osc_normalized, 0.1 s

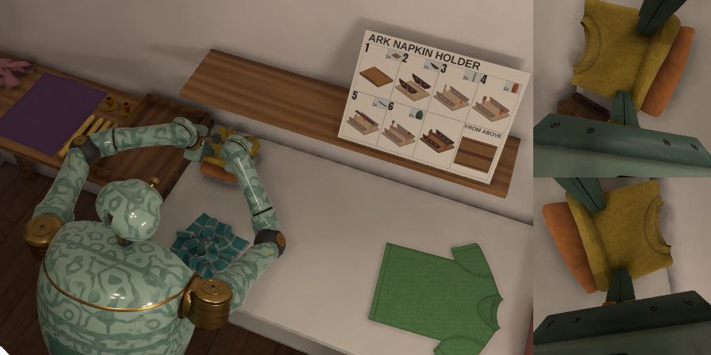R 709 -62 63, 49 16 -86, 87 -7 48, 0. L 706 49 63, 48 -16 -86, -88 -10 -47, 0. Base. Camera -480 -658 1648, 57 24 -78, 40 -92 1

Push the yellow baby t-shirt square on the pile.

[0.000, 0.000, 0.000, 0.000, 0.000, 0.000, 0.88, -0.002, 0.000, 0.000, 0.000, 0.000, 0.000, 0.89, 0.000, 0.000, 0.000]
